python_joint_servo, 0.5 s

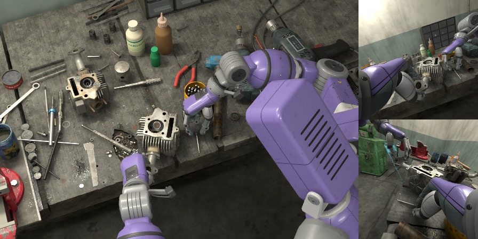R joints 76 59 -32 111 87 -68 10, 511 -183 19, -12 32 -94, 84 53 7, 7, tips 15 32 125, 15 65 125, 6 43 70, -10 40 62. L joints 114 46 -75 105 -92 42 -162, 562 17 80, 0 -44 -90, -72 62 -30, 24, tips 15 -25 124, 21 -65 126, 4 -64 125, -12 -60 122. Torso joints 319. Camera 105 655 1464, 27 -49 -83, -90 -43 -4
right.servo_j([1.332, 1.030, -0.557, 1.932, 1.516, -1.193, 0.178])
right.gripper.move(0.007)
right.move_thumb(0.015, 0.032, 0.125)
right.move_index(0.015, 0.065, 0.125)
right.move_middle(0.006, 0.043, 0.070)
right.move_ring(-0.010, 0.040, 0.062)
left.servo_j([1.986, 0.811, -1.301, 1.826, -1.598, 0.735, -2.819])
left.gripper.move(0.024)
left.move_thumb(0.015, -0.025, 0.124)
left.move_index(0.021, -0.065, 0.126)
left.move_middle(0.004, -0.064, 0.125)
left.move_ring(-0.012, -0.060, 0.122)
torso.move(0.319)

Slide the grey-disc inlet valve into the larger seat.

right.gripper.move(0.015)
right.move_thumb(0.015, 0.027, 0.125)
right.move_index(0.015, 0.068, 0.126)
right.move_middle(0.006, 0.043, 0.072)
right.move_ring(-0.010, 0.040, 0.065)
left.servo_j([1.989, 0.811, -1.300, 1.827, -1.600, 0.736, -2.814])
left.gripper.move(0.010)
left.move_thumb(0.017, -0.038, 0.121)
left.move_index(0.020, -0.058, 0.124)
left.move_middle(0.004, -0.063, 0.125)
